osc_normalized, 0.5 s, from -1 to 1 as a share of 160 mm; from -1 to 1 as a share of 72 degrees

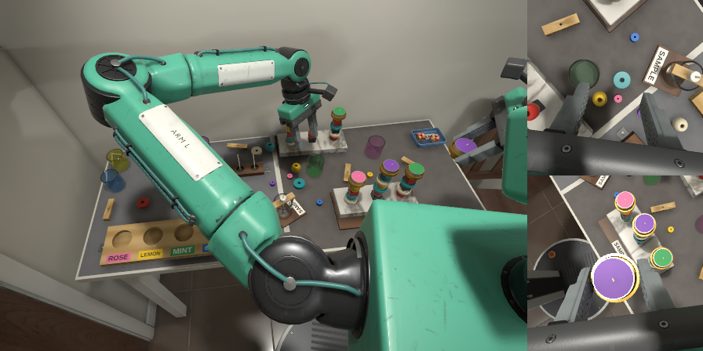R 369 -54 338, 7 49 -87, 99 -13 0, 46. L 502 246 190, -19 -25 -95, -81 58 1, 54. Base. Camera -59 250 788, 57 13 -81, 15 -99 -4

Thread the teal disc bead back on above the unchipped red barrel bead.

[0.000, 0.000, 0.000, 0.000, 0.000, 0.000, 0.41, -0.100, 0.022, -0.330, 0.033, -0.013, 0.447, 0.02, 0.000, 0.000, 0.000]
